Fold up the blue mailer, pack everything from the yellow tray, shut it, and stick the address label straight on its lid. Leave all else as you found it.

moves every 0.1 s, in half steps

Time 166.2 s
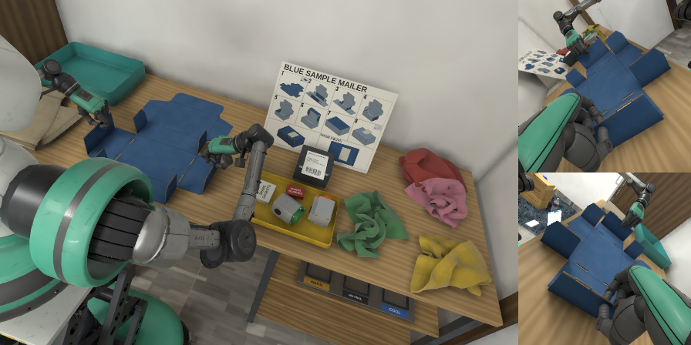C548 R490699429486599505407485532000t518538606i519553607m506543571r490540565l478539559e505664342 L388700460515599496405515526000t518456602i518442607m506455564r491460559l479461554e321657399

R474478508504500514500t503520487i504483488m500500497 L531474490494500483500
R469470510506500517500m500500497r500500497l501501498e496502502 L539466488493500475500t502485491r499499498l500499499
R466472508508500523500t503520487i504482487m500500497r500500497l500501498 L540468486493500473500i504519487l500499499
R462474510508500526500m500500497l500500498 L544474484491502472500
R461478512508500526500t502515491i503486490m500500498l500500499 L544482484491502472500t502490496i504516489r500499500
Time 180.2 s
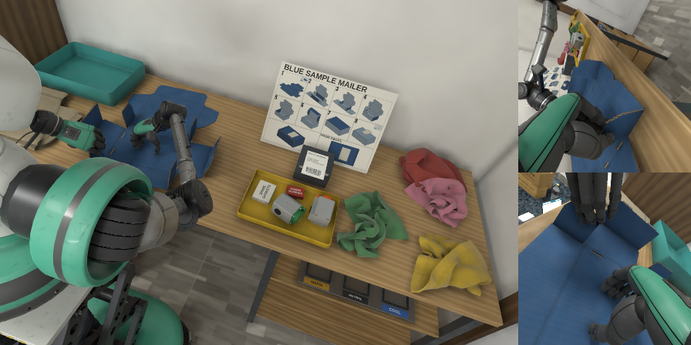C548 R431708450501600500405501532053t515513624i521581625m504580625r487581622l473583609e478664366 L395696431513587548403500526000t516461624i521448626m503450625r488453621l473452609e295654373

Ri501498500 L512498511484484504500
Ri501498500 L514496512481482505500
R504514498t500500501i501497500 L512496516475486507500
Rm500502501 L509496524469492505500
L508496530462498506500t501465481i497521489r501506496
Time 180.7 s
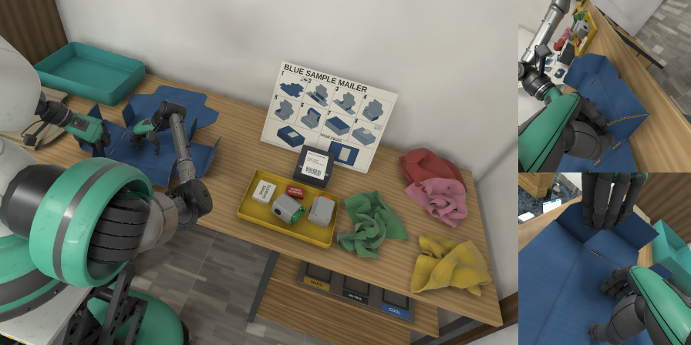C548 R431708450501600500405501532052t515513625i522580625m504580625r487581622l473583609e478664367 L397696434504595530401500516000t516462624i521450625m503450625r488451622l473452609e302659379

R504516498498500499500i500498500 L507498532459500507500
L508498534459500507500
Ri499499500 L508500534459498507500
L508504534459498507500r501505497
Rt501500499 L506506533461498508500
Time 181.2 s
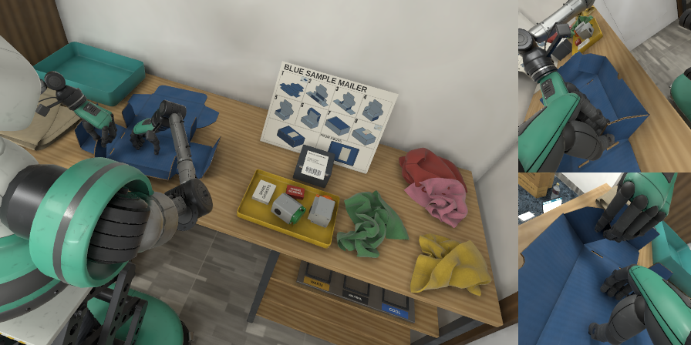C548 R431708450502600500405502532052t515513625i521579625m504580625r487581622l473583609e478664367 L398696440499600495401500516000t516462624i522450625m503450625r488451621l473452609e315661392

L507506532461500508500
L507508532459500507500
Ri499500500 L509512533467498504500
L508516534
L508522534
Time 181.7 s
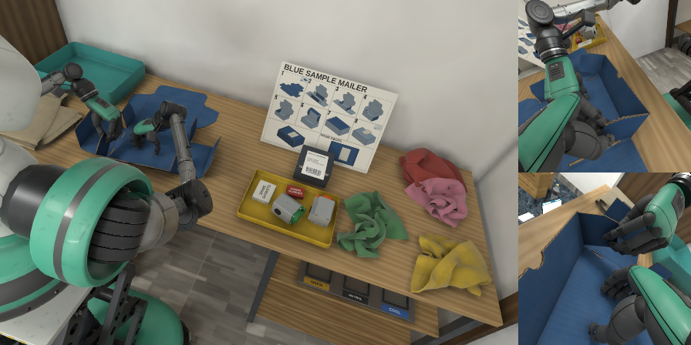C548 R431708450501600500405501532052t515513624i521580625m504580625r487581622l473583609e478664366 L399698446495596471401500516000t516462624i522450625m503450625r488451621l473452609e329659401

R504514498 L505526535
Rt501501501 L505526528502500501500t500482493i498511496m501505497r500502499
Lt500501500i500501500m500501500r500498501
Ri500501501 Li500500499m500500499r500496502l500499500
Ri500501500 Lt500502500i500496501m500499499r500495501l500498500
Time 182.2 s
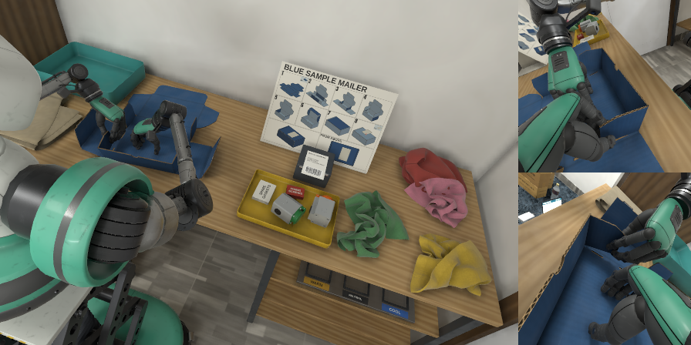C548 R431708450501600500405501532052t515514625i521580626m504581625r487581622l473583609e478664367 L400701450495596471401500516000t516465624i522449626m503449625r488451621l473451609e333659403

Lt499501500i500497500m500498500r500496500l500497500
Ri500501500 Lt499501499i501493501m500497500r500496500l500496500
Lt499507500i500490500m500490500r500493501l499490500
Li500488500r500495500l499486500
Lt500503501i499489500m501493500r499491501l500490500
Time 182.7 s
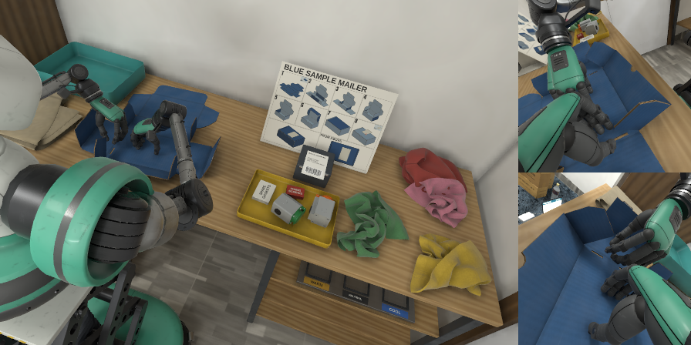C548 R431708450501600500405501532052t515514625i521580625m504581625r487581622l473583609e478664367 L400702450495596471401500516017t515471624i522440626m503439625r488443621l472438609e333659403

Rt500500499 Li499495499m501497500l501494500
Lt500499500
Li500501499l500499500
R506490497 L499484502503500499500t500504500i500496500m500496500r500496500l500495500
R512446495i500502500 L498456503510500499500
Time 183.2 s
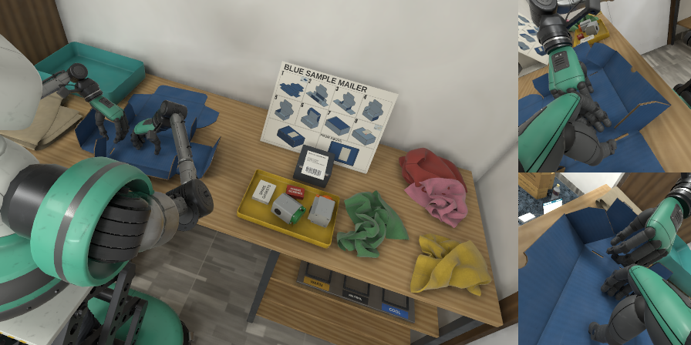C548 R432707450501600499405502532053t515514624i521580626m504582626r487581622l473583609e479664366 L399700451495596473401500516022t515472624i521435625m504435625r487434622l473432609e332659403

R517400498t500500501i500501500 L497432505515500497500t500505500i500495500m500495500r500495500l500495500
R521380500501500498500i501500500m500499500 L496422502518500497500t500505500i500495500m500495500r500495500l500495500
R535398515505496499500i500499500m500498499 L496422500518500497500r500496500
R558426540511492497500 L495424501517500498500t500506500i500494500m500494500r500494500l500494500
R578458561515488497500i500499500 L518442505515500497500t500504500i500497500m500496500l500496500
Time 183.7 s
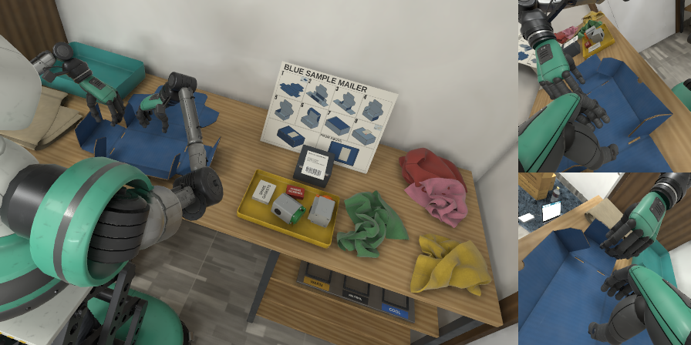C548 R441683455503600505404501528052t515514625i521581625m504580625r487581622l473583609e484657371 L399681452497599488401499516037t515479624i521427625m504427625r487427622l473424609e326655403

R588480571518488497500 L561476507512498500500t500505500i500495500m500495500r500495500l500495500
R590494572521488496500i500499500r500499500l500499500 L594502505509498501500t500504500
R592496573521488496500 L605510505509498501500t500504500i500496500m500496500r500497500l500497500
R580512566521488496500t500505500i500495500m500495500r500495500l500495500 L602514503510498499500t500504500i500497500m500497500r500496500l500497500
R563540555516490496500i500495500r500495500l500495500 L599522504510496499500i500497500m500497500
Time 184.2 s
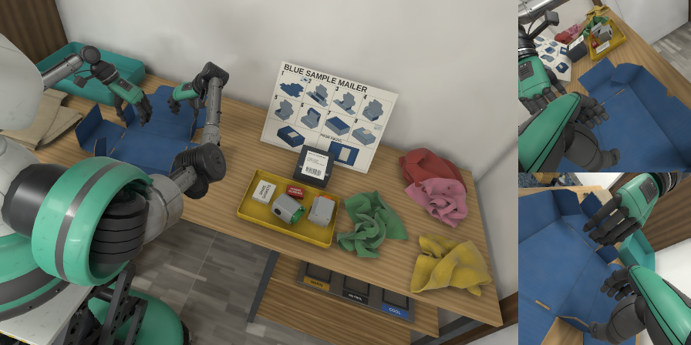C548 R463683473504598522402500518046t515516625i521577626m504577625r487578622l473579609e484644379 L422681454498600497401498514049t515485624i521421625m504421625r487421622l472419609e339655408

R540550535511494497500t500505500i500496500m500496500r500496500 L581544503509496501500t500502500l500498500
R518530517t500509499i500495500 L556570502
Rt500501500i500499500 L530592501504498498500t500501500
L509602501
L500592500
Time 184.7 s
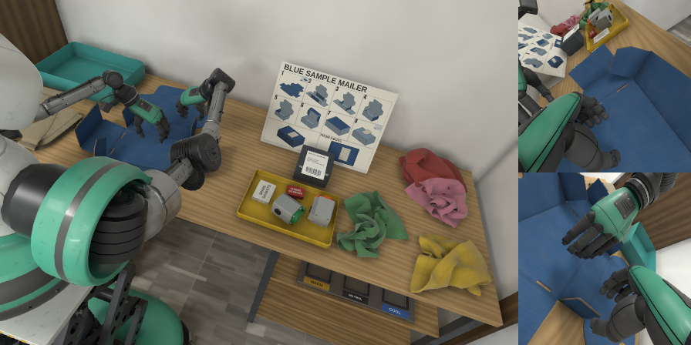C548 R467688477504597525401500516039t515520625i521574626m504575625r487575622l473577609e481639382 L432701455498600500401498512052t515486624i521420625m504420625r487420622l472417609e348659406

L498564499
L500540500
L500532500
L498524499
L498514499
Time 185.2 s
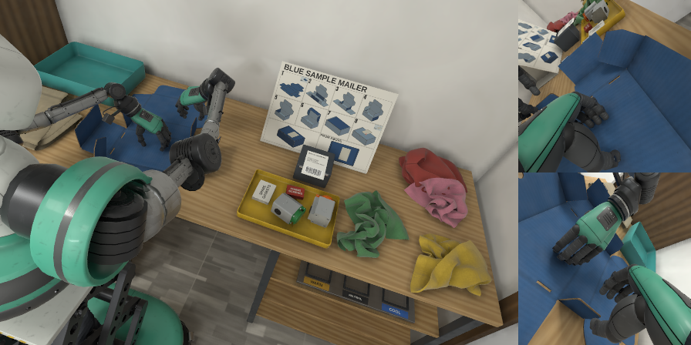C548 R467688476504597525401500517040t515519625i521574626m504575625r487575622l473577609e481639382 L432709455499600501401499512051t515487624i521421625m504421625r487420622l472417609e349662403

hold
Lm501498500
Li500498500
hold
Li500497501m500499501
R503500499 L498514499 B500500501
R506500497 L501514498499502502500t501500500 B501498504
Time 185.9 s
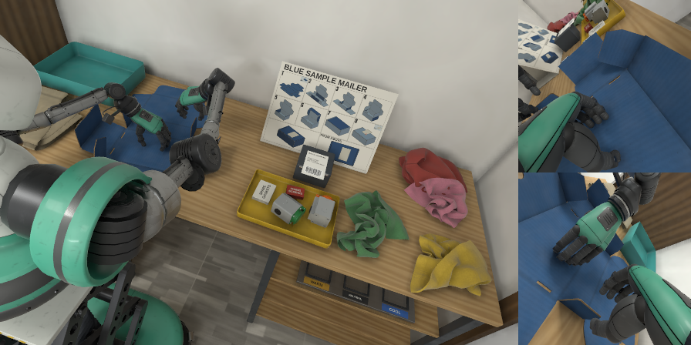C548 R467688476504597525401500516040t515519625i521574626m504575625r487575622l473577609e481640382 L432709455500600500401499512051t515487624i521421625m504419625r487420622l472417609e349662403

R510500494500504500500 L504514498500504504500 B501495509
R516502493500506500500 L507514495500506504500i500497500 B501492514
R521504487500508500500 L512514495500508504500 B501491517
R522500485500508500500 L513514494501508503500i500496500 B502489520
R522500485500508500500 L513514494501508503500t499500500 B502488521
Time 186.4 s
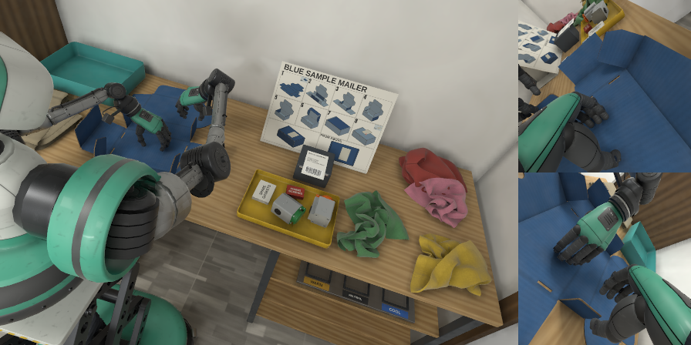C548 R467688476505597526401500516040t515519625i521574626m504575625r487575622l473577609e487645381 L432709455500600501401500513052t516486624i521421625m504419625r487420622l472417609e352661401

R521500487499508502500 L513514494500508504500 B502488521
R524502486499508502500 L513514494498508503500m499500500 B502489520
R519502488500506500500 L510514494498506503500 B502490518
R514502492500504500500 L507514495501504503500 B501492514
R509502496498504499500 L504514498501504503500i500495501 B501495510
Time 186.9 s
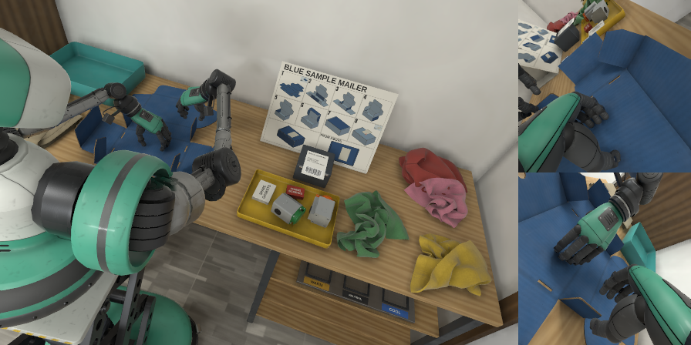C548 R467688476504597526401500516040t515519625i521574626m504575625r487575622l473577609e494649382 L432709455499600501401499512052t515487624i521421625m504420625r487420622l472417609e355661398

R504500498
R500500500 Lm500499501
L497514501m500500501
hold
Li499496500m500501500
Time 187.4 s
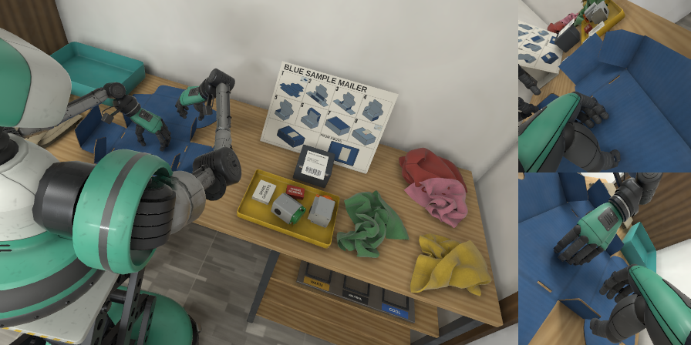C548 R467688476505597525401500516040t515519625i521574626m504575625r487575622l473577609e494649382 L432709455500600500401500513052t515486624i521420626m504419626r487420622l472417609e356661398

hold
hold
R503530506487500502500t500505500i500495500m500496500r500495500l500495500 L501500503500500500500i499495500
R506558510476500505500t500507500i500493500m500494500r500493500l500494500 Lt501500500m501500500
R503570506477500503500t500511500i500489500m500490500r500489500l500489500
R501564503487500502500t500507500i500494500m500489500r500494500l500493500 Li501503500
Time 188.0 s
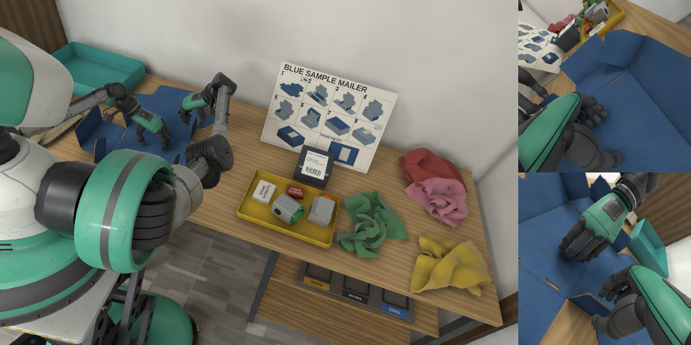C548 R468697477502599514401500516026t515526625i521567626m504568625r487568622l472570609e487643388 L432709455500600500401500513054t516487624i520415626m504420625r487420622l472417609e356661398

R500546500t500505500i500494500m500495500r500494500l500495500 Lt499500500i501499500
Ri500498500r500496500l500496500 Lt499495500i500501500m500502500
Rt500510497i500493498m500498499 Lt500490499i500503499m500503499
R501500498t499502499i500498499m500498500 Lt500488499i500505500
Rt500508498i500496499m500498500 Lt500504500i500502500m500499500
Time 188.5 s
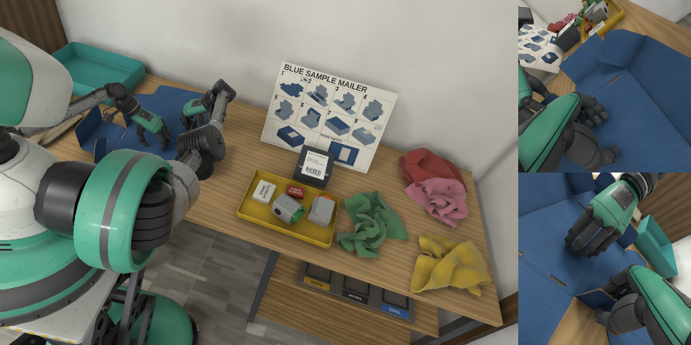C548 R468703477502599512401500516009t515536623i521558624m504561625r487561622l472563609e483640390 L432709455500600500401500513042t515478624i521419625m504422625r487420622l472417609e356660398

Rt501513496i500493498m500497499
Rt500496501i500502501m500500501
Rt500493502m500497500r500495500l500496500
Rm500496501r500494500l500495500 Lt500502500
R500500500503500499500i500501500m500495500r500494500l500495500
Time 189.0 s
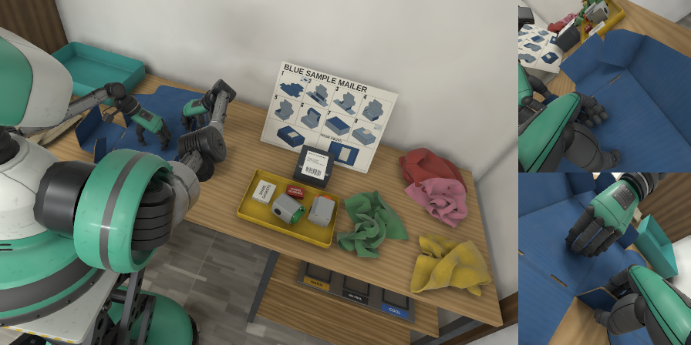C548 R468703477502599512401500516010t515534624i521560625m504558625r487557622l472559609e484641390 L432709455500600500401500513051t515486624i521420625m504420625r487420622l472417609e356660398

R500498496513500498500m500495500r500494500l500495500
R498496487520500498500m500495500l500495500
R499494481527500497500t500507498i500497499m500499499r500498499l500498500
R498492480533502496500t500501500i500499500m500498500r500499499l501498500
R498492480535502495500t500504500i500497500m500498500
